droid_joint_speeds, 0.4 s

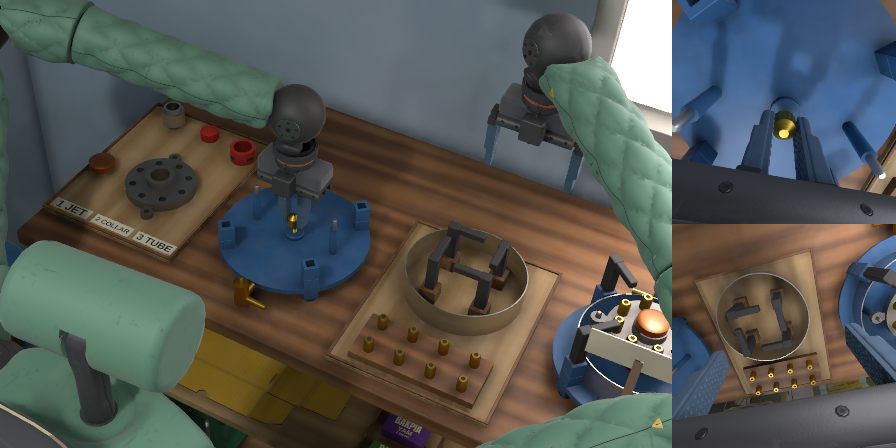R joints 131 52 -101 101 -61 106 -129, 678 -298 257, 0 0 -100, 0 -100 0, 110. L joints 129 34 -110 120 120 -78 77, 592 41 70, 0 0 -100, 0 -100 0, 20. Torso joints 328. Camera -453 -546 1188, 65 32 -69, 47 -88 4

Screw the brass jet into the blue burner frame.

[0.00, 0.00, 0.00, 0.00, 0.00, 0.00, 0.00, 0.00, -0.02, 0.00, -0.01, 0.01, -0.03, 0.02, 0.01, 1.00, 0.000]
